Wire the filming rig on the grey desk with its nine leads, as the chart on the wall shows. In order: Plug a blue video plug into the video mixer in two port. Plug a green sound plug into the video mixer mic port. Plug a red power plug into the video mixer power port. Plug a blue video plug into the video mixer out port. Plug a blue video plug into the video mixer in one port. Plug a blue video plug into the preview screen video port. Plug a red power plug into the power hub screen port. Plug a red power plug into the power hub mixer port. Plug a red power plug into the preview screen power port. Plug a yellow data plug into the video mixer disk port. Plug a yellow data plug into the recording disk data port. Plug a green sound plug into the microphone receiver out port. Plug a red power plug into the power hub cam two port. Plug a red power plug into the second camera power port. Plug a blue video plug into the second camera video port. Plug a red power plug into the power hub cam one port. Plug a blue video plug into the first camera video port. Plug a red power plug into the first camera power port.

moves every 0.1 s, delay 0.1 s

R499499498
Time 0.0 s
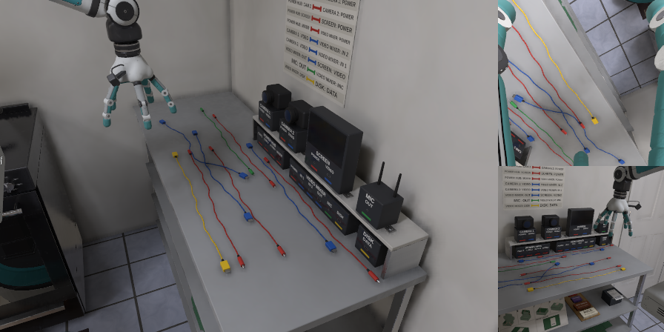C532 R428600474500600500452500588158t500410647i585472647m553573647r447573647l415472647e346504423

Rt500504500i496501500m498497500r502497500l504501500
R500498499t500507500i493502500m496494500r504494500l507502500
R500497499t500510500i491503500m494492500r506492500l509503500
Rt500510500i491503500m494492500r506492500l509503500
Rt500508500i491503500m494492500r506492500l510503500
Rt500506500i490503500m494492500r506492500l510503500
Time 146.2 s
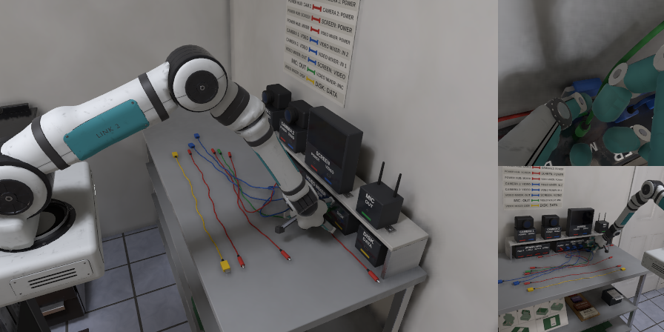C532 R551688467528578556535437569022t500503644i526491608m516522608r484521609l475492609e476557410

R499499499501500500500t500490505
R498498499502501499500
R497497502502501498500t500491505
R496498509501501499500
R496500514t500493504
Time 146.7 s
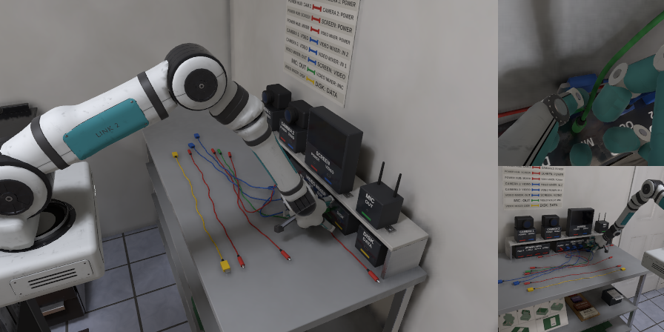C532 R551686468530576558535435567021t500498647i526491608m516522608r484521609l475492609e476556410

R496501515
R496502512t500495502
R497503508
R498505504t500495502
R499505500t500495503
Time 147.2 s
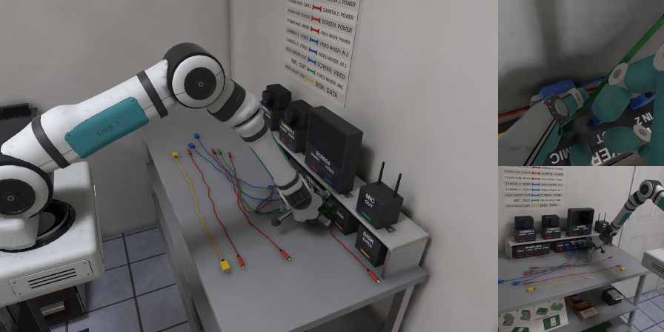C532 R549687475531576558535435567020t500499646i526491608m516522608r484521609l475492609e475557414

R499505499
hold
R500503497t500492504
R500502495
R500502493
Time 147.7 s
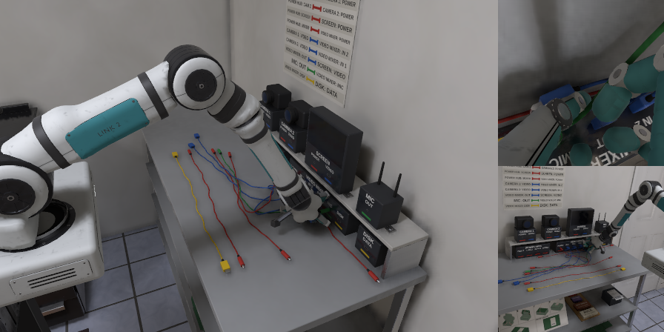C532 R549688475530576558535435567021t500502645i526491608m516522608r484521609l475492609e475558414

R501502492t500490505
R501502490
R501502489t500489505
R501502488
R501502487t500488506
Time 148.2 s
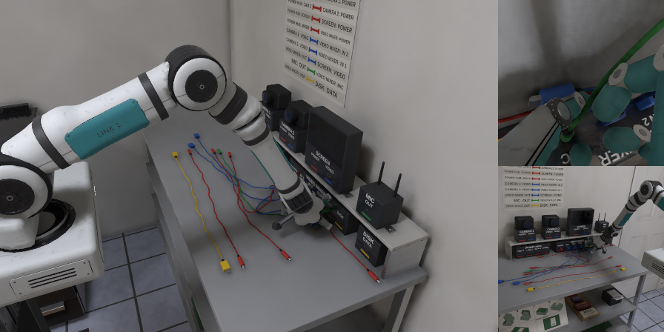C532 R550688471531576558535435567021t500502645i526491608m516522608r484521609l475492609e476557412

R500502489
Rt500487506
Rt500487506
hold
Rt500486507
R499502494
R500502489t500486507
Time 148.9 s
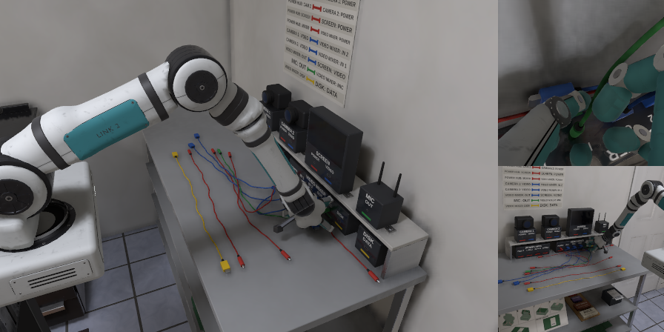C532 R550688469531576558535434567021t500501645i526491608m516522608r484521609l475492609e476557411

R500502484
R500502481t500486506
R500502478t500486506
R499503476
R498503476
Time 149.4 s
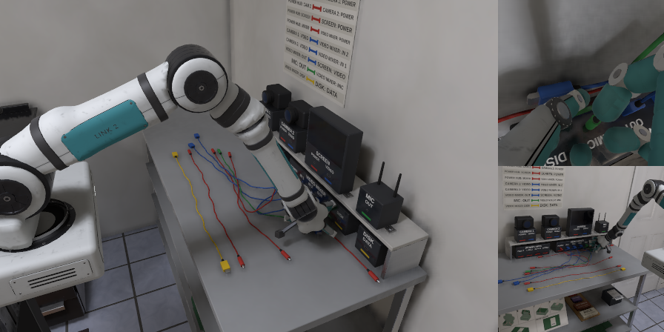C532 R551687462531576558535434567020t500500647i526491608m516522608r484521609l475492609e477556407

R497503475
R497503475
R497503475t500487505
R497503477
R497503481
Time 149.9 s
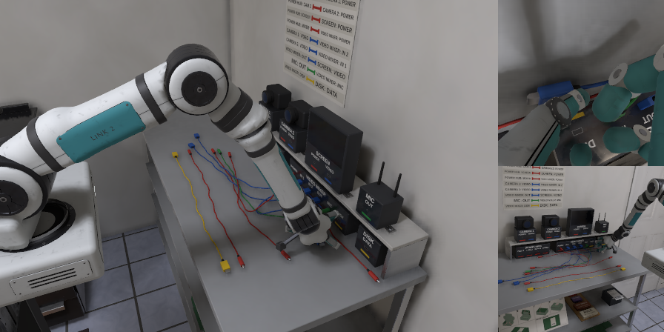C532 R551687450531575558535434567020t500500647i526491608m516522608r484521609l475492609e478554400

R498502487t500488506
R498500494t500489506
R498496498t500489506
R498490499t500489505
R495480495499499501500
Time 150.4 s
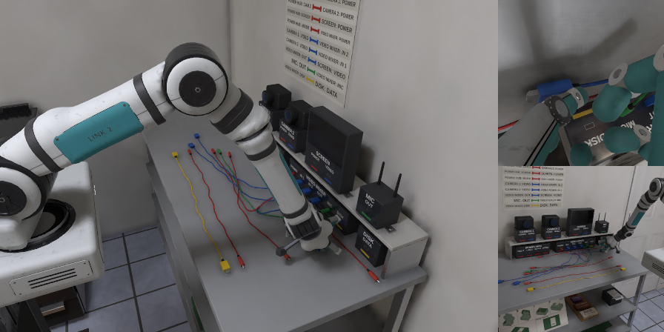C532 R551686446531576558535435567022t500496649i526491608m516522608r484521609l475492609e478553397

R490467489498498501500t500495502
R490470489498498501500t500505498
R494485494t500511495
Rt500511495
hold
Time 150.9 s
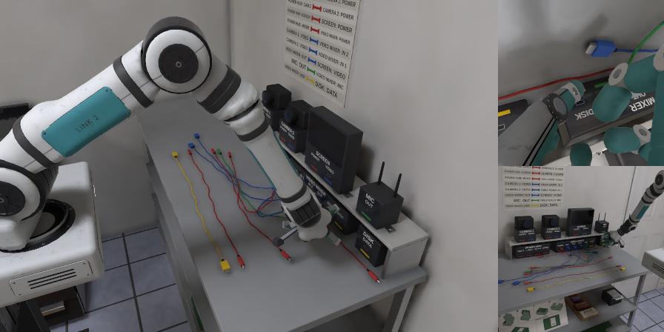C532 R547675442528578556534437569024t500494650i526491608m516522608r484521609l475492609e473542395

hold
R499501505497495501500
R499503510493489502500
R499505512492487502500
R499505511492488502500
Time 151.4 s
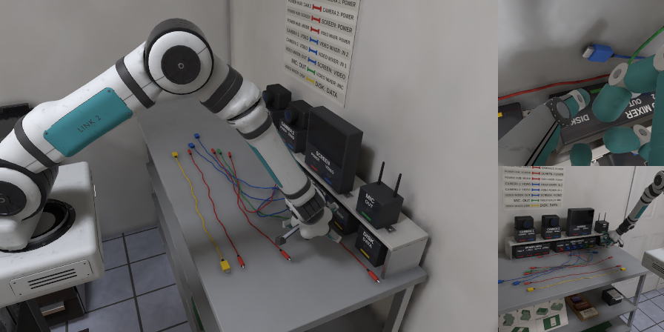C532 R547676444523581554529441575020t500500647i526491608m516522608r484521609l475492609e473544397

R499505511493488502500
R499504511493487502500
R499505511492487502500
R499505511492488502500
R499505511493488502500
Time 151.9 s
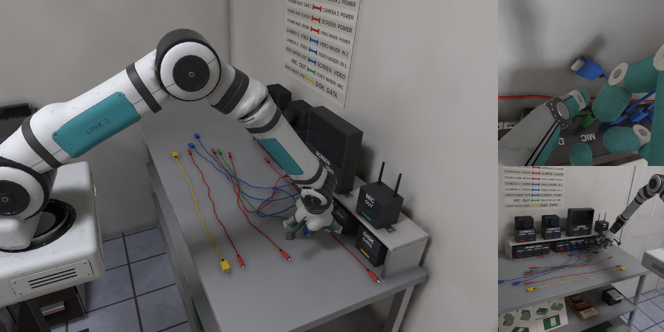C532 R547679451508589545511454588020t500500647i526491608m516522608r484521609l475492609e475549402

R500504510493489502500
R499502506496493501500
hold
R499499499500500500500
hold
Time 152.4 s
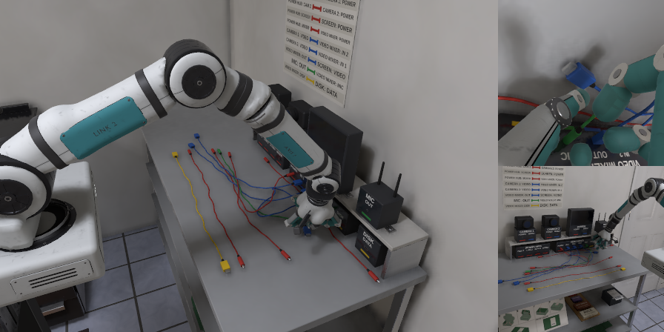C532 R546682455499593537498463593020t500500647i526491608m516522608r484521609l475492609e476553407

hold
R497506509
R495512517
R496511517
R499507511
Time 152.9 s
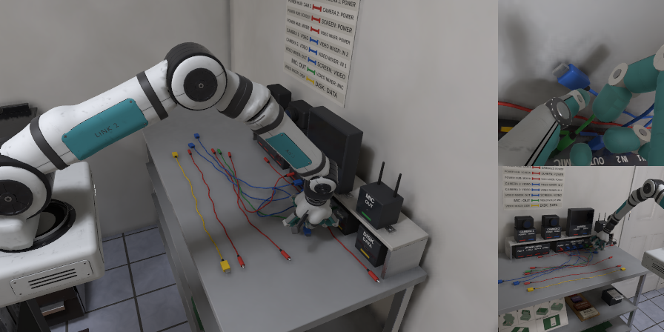C532 R545685459499593537498463593020t500500647i526491608m516522608r484521609l475492609e476556409

R499505505
R499505501
R499504499
R499502498
R500500496
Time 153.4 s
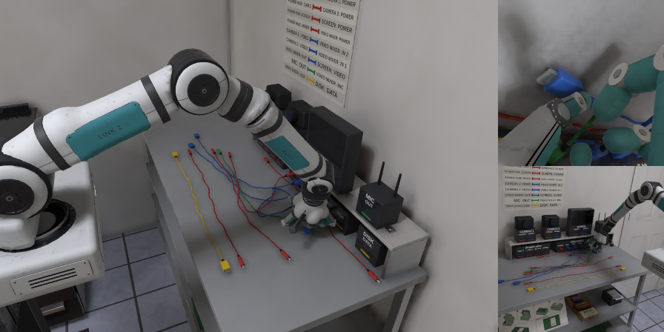C532 R545688462499593537498463593022t500503645i526491608m516522608r484521609l475492609e477559411

R500500494t500496502
R500500491t500495503
R500500489500499500500t500494503
R499500487t500493503
R499500486t500494503
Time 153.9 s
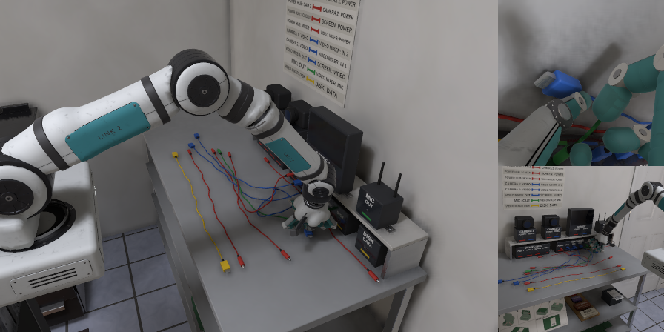C532 R545688459499593537498463593021t500502645i526491608m516522608r484521609l475492609e477559410

R500500485t500493503
R500500485
R500500485t500493504
R500500484t500496503
R500501485
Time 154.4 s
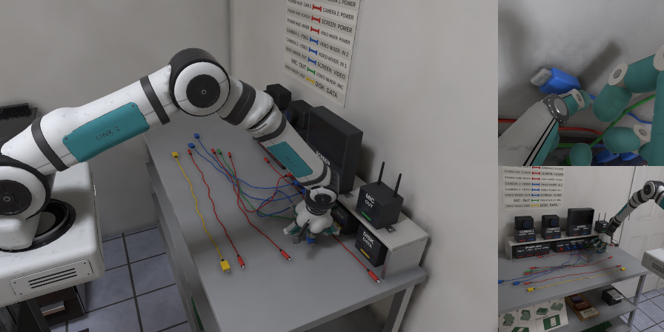C532 R545688453499593537497463593020t500500646i526491608m516522608r484521609l475492609e478557406

R500501487t500495503
R500500489t500494503
R500499491t500493504
R499498495
R499494499
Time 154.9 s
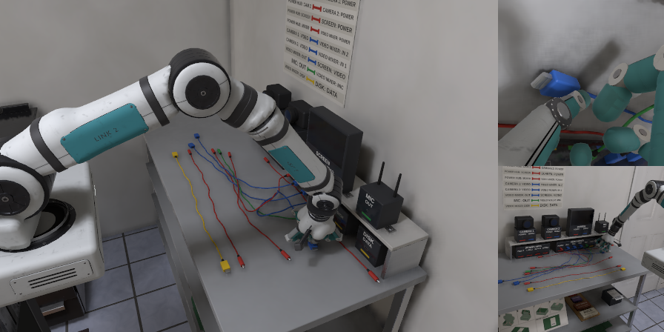C532 R546688447499593537498463593020t500500647i526491608m516522608r484521609l475492609e479556403

R499486500t500493503
R499480500t500498500
R499485499t500503498
R499494499t500506497
hold
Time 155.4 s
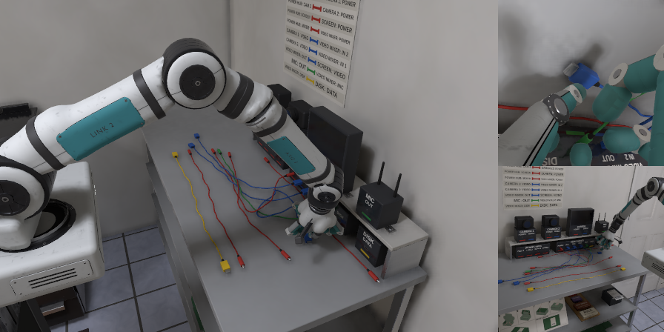C532 R546682447499593537498463593023t500495649i526491608m516522608r484521609l475492609e477552403

hold
hold
R492482493495500500500
R483466487489499500500
R475461487486498500500
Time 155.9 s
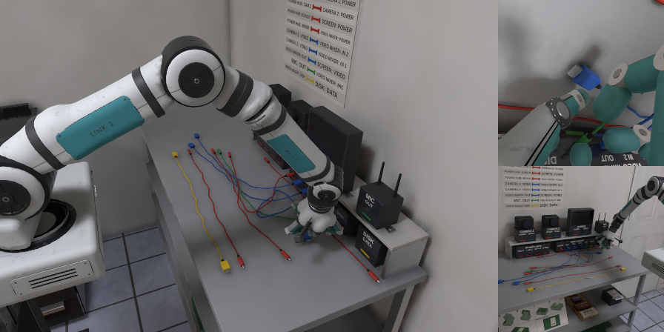C532 R545679446499594534498466594020t500500647i526491608m516522608r484521609l475492609e475549403

R469466490486497500500
R464470494486496500500
R464475496487496500500
R477486498492498500500
R491495498497499500500
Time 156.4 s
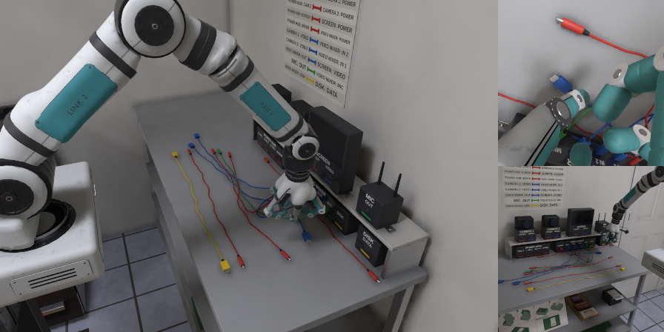C532 R529662440500599510492490599020t500500647i526491608m516522608r484521609l475492609e460530405

hold
hold
hold
Rt500487505i503499511m502503511r498503511l496498511
Rt500457510i519494531m512516531r488517531l481493531
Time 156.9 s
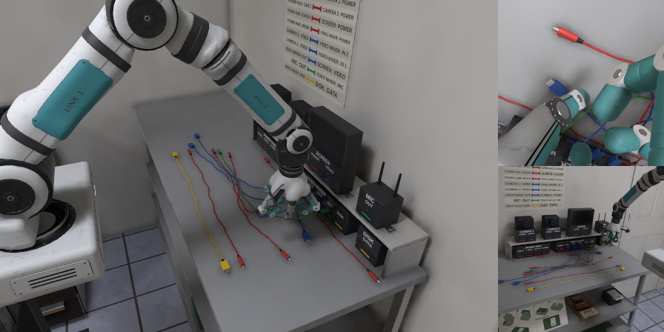C532 R527661440500600508491492599020t500500647i526491608m516522608r484521609l475492609e458529405

Rt500434506i544486537m527537537r473538537l456485537
Rt500429494i552483524m533545524r467545524l448483524
Ri536488508m523531508r477531508l463488508
Rt500476492i520494499m513517499r487517499l480494499
hold
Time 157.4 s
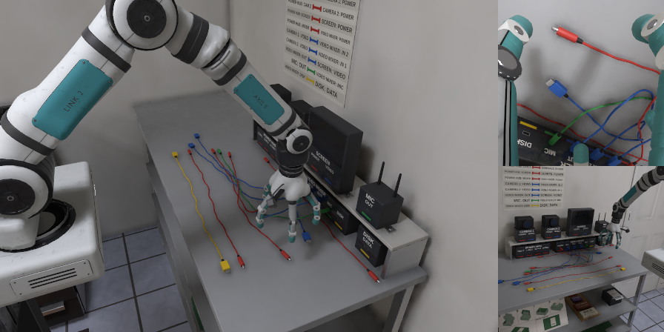C532 R527661440500600508491492599148t500418650i577475648m548566648r452566648l422475648e458529405

Ri504499499r498503499
Rt500505500i498500500m499499500r501499500l501500500
R500498499t500510500i494502500m496495500r503496500l505502500
Rt500512500i492503500m494493500r505494500l508503500
R499498499t500509499i491503499m494492499r506492499l509503499
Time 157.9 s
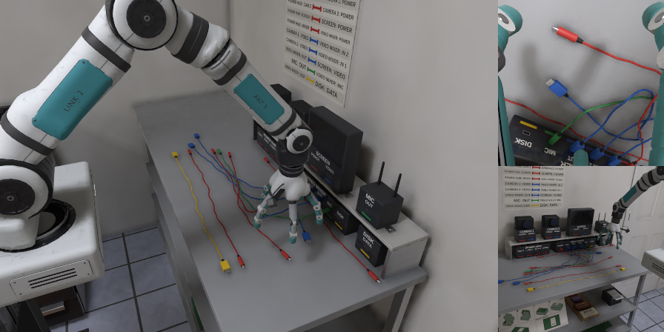C532 R527660440500600508491492599152t500418647i580474647m550569647r449569647l419474647e458528405

Rt500506499i491503499m494492499r506492499l509503499
Rt500504500i490503500m494492500r506492500l510503500
Rt500504500i490503500m494492500r506492500l510503500
Rt500505500i490503500m494491500r506491500l510503500
Rt500506500i489503500m493491500r507491500l511503500
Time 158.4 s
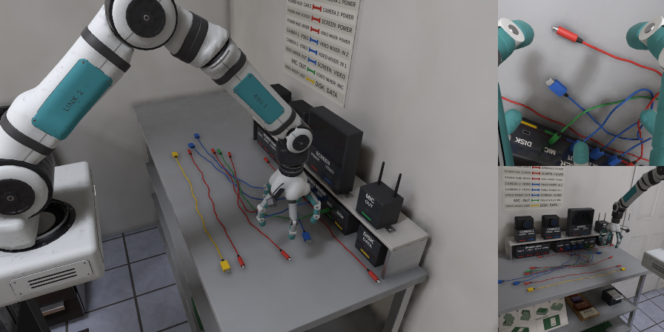C532 R526660440500600508491492599124t500428647i565479646m540556646r459556647l434479647e458528405

Rt500507500i489503500m493491500r507491500l511503500 B500501500
Rt500508500i489504500m493491500r507491500l511504500 B500506500
Rt500508500i489504500m493490500r507491500l511504500 B501515500
R499499501t500508500i489504500m493490500r507491500l511504500 B501526500
Rt500508500i495501500m497496500r506491500l505502500 B501536501
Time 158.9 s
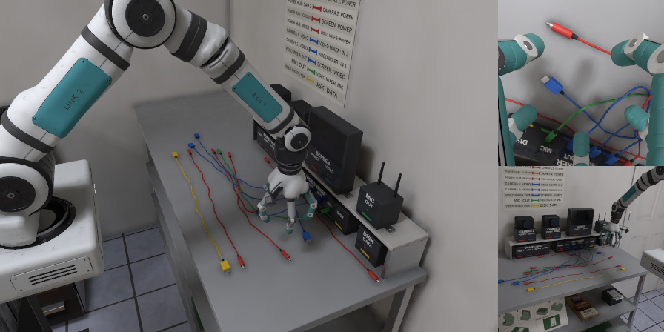C532 R525660443499600508491492599094t500440647i549484646m530542646r469543647l451484647e457528408

Rt500509500i495501500m498496500r503496500l505502500 B501545501
Rt500510500i496501500m498497500r502497500l504501500 B502552501
Rt500501500i498501500m499498500r501498500l502500500 B502557501
Rt500510498i485505496m490487496r510486496l516505496 B502561501
Rt500502500i499501500m499499500r500499500l501500500 B502564501
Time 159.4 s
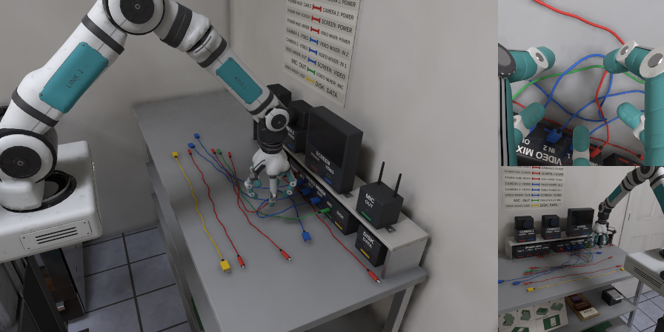C532 R515660470499600508490492599076t500451647i542486646m526536646r474536647l457486647e447528432

Rt500502500i499501500m499499500r500499500l502501500 B502565501
Rt500500501i506498502m504505502r496506502l494498502 B502564501
B502562501
Rr498503500l497499500 B502558501
Rt500501500 B501552501
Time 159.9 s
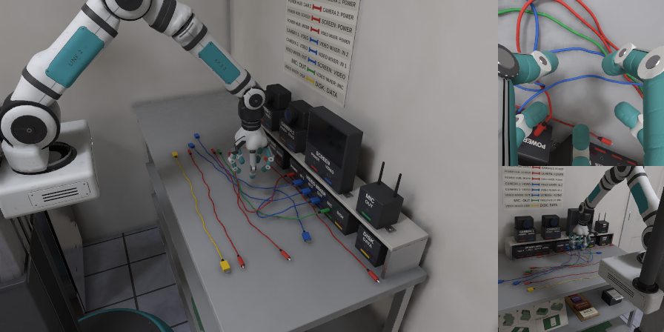C532 R501660503500600508490492599071t500455647i541487647m525535647r475535647l459487647e434528465

B501545501
R499499497500500500500 B501537501
R500499498 B501528501
B501518500
hold
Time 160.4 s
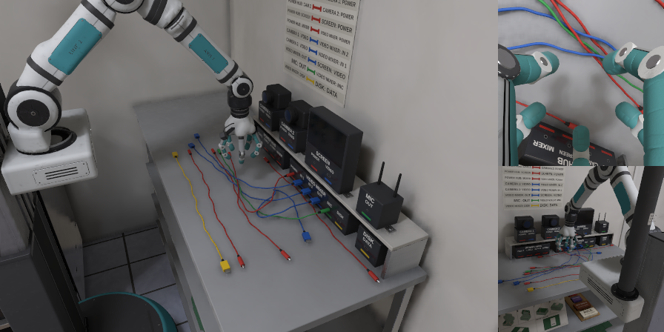C532 R493660523500600507490493599072t500456647i541487647m525535647r474536646l458486646e426528487

hold
hold
hold
hold
hold
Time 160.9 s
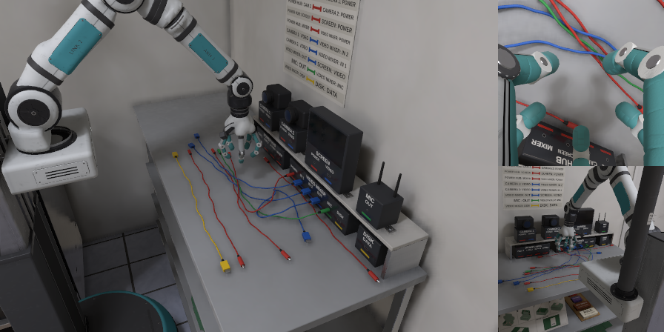C532 R493660523499600507490493599072t500456647i541486647m525535647r474536646l458486646e425528488

hold
hold
R500496478499499502500
R500493458498499504500
R504493450498500504500
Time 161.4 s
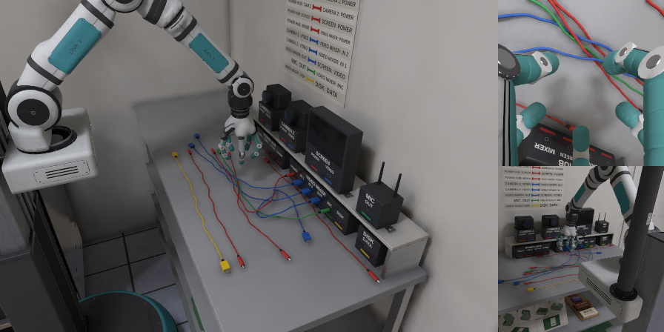C532 R494659518497600506489494599072t500456647i541486647m525535647r474536646l458486646e425528487

R509495450498501503500
R513497451499503502500
R514499452499503501500
R516500453499503501500
R518501454499503501500
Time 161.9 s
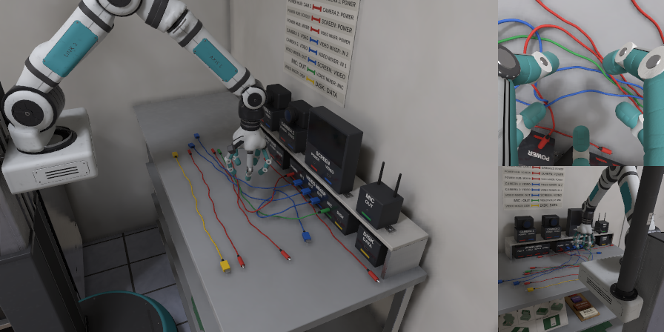C532 R501658491493600504493495600072t500456647i541486647m525535647r474536646l458486646e429528476

R520503455499503500500
R522504457499503499500
R524505459
R526506460498501499500
R530509463498499498500
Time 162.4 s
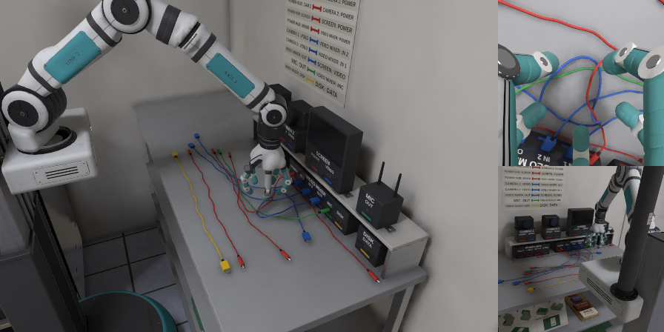C532 R514660468493600503497496600072t500456647i541486647m525535647r474536646l458486646e436535465

R533512468499498498500
R536515475499497497500
R538518483498495497500
R539521494498492496500
R537523504498491496500
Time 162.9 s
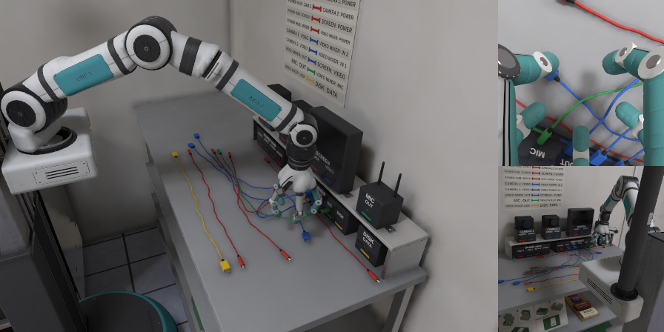C532 R535669454497600501491499600072t500456647i541486647m525535647r474536646l458486646e447553459

R522519506498494497500
R506514504
R500506501
hold
hold
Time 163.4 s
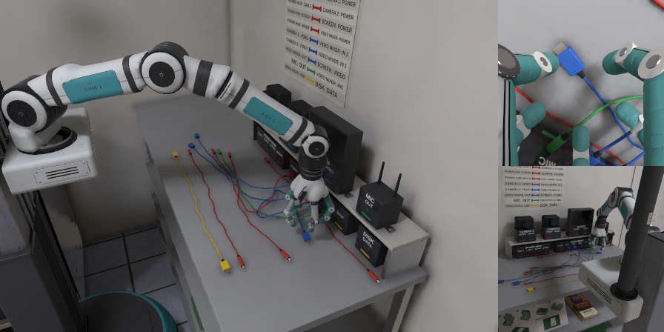C532 R543677456500600499484501599072t500456647i541486647m525535647r474536646l458486646e453567460

hold
hold
R498498501
R498498502
hold
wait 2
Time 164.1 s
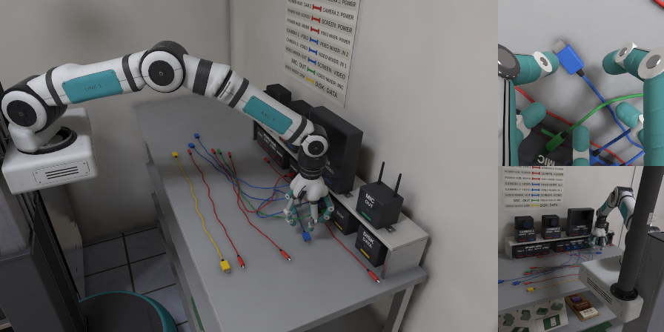C532 R543677457500600499484501599072t500456647i541486647m525535647r474536646l458486646e453567460

Ri492503502m493491500r506492501l508503502
hold
Ri492503502m493491500r506491500l508503502
Ri489503500m496494500r506492500l510503501
Ri488504499l511503500
Ri487504498r502497500l513504498
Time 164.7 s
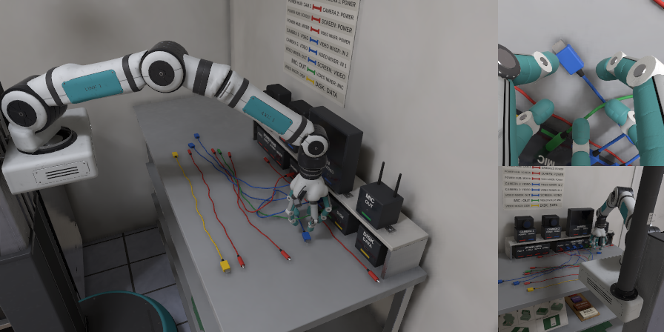C532 R543677457500600499484501599056t500456647i532490649m518525647r481526647l467490649e453567460

hold
Rl506502498
Ri498501499
hold
hold
R499507500
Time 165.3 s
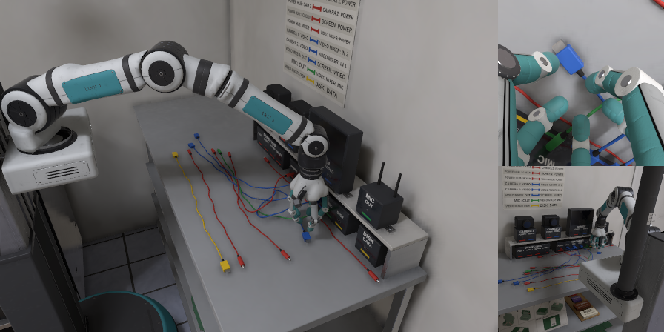C532 R543677457500600499484501599052t500456647i519494647m517523647r483523647l480494647e453567460

R499516500
R499519500
R498517500
R498513500
R499509499
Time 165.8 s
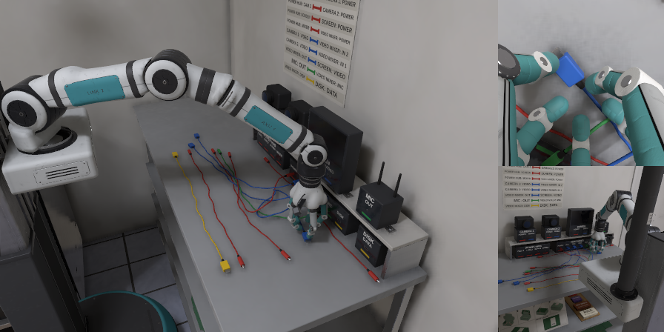C532 R543685457500600499484501599052t500456647i519494647m517523647r483523647l481494647e454572460

R499506498
R499506498
R499504498
hold
R498501500501500500500
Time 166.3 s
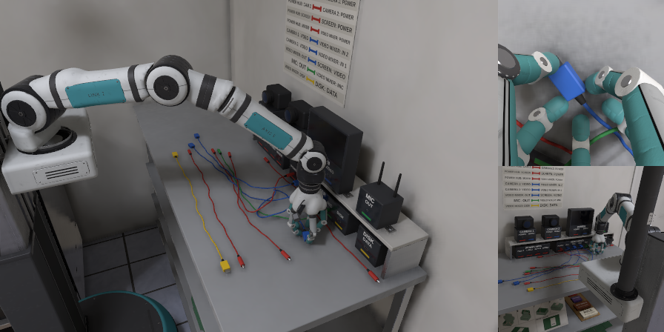C532 R543688456500600499484501599052t500457646i519494647m517523647r483523647l481494647e454575460

hold
hold
hold
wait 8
R499501500502501500500
R499500500503501500500
